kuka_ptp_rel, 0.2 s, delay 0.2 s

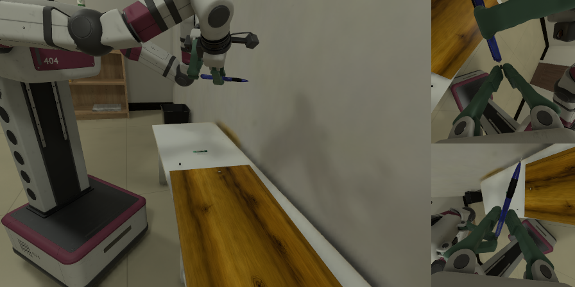R joints 87 -6 41 60 -100 34, 541 135 415, -18 68 -71, 18 -68 -71, 10. L joints 45 35 124 87 -106 -96, 466 123 416, 18 -68 -71, 18 -68 71, 3. Torso joints 484. Camera 798 -448 510, -36 83 -43, 90 43 7

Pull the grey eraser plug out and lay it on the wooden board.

R: PTP_REL {A1 0.22, A2 -0.03, A3 -0.47, A4 0.00, A5 0.17, A6 -0.19}
R: GRIP(0.5)
L: PTP_REL {A1 -6.97, A2 7.01, A3 2.66, A4 1.66, A5 7.95, A6 7.77}
L: GRIP(0.4)
